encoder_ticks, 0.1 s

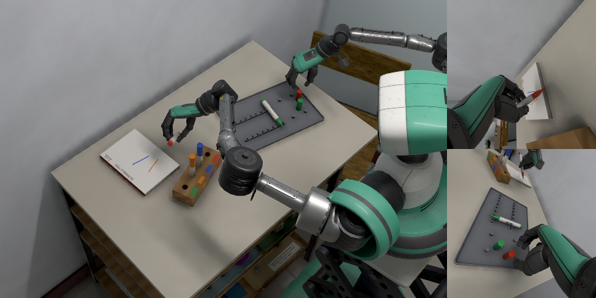R joints 96 67 -93 97 107 -50 -33, 549 -242 79, 1 2 -100, 58 82 2, 28, tips 15 26 124, 23 68 126, 6 68 125, -10 40 66, -22 40 59. L joints 106 22 -110 69 51 -88 64, 667 227 105, -12 53 -84, -93 -35 -9, 10, tips 16 -34 124, 20 -60 125, 4 -58 125, -12 -58 121, -27 -56 110. Torso joints 205. Base. Camera -145 918 1486, 39 -44 -80, -72 -69 3
3140,2807,994,3149,3270,1480,1676,28,15,26,124,23,68,126,6,68,125,-10,40,66,-22,40,59,3257,2296,801,2837,2623,1044,2771,10,16,-34,124,20,-60,125,4,-58,125,-12,-58,121,-27,-56,110,205,0,0,2048

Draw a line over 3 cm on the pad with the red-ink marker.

3140,2807,994,3149,3270,1479,1676,28,15,26,125,23,68,126,6,68,126,-10,40,65,-22,40,59,3265,2355,771,2836,2595,1128,2647,0,15,-55,116,20,-47,121,4,-54,123,-12,-55,121,-27,-56,110,204,0,0,2048
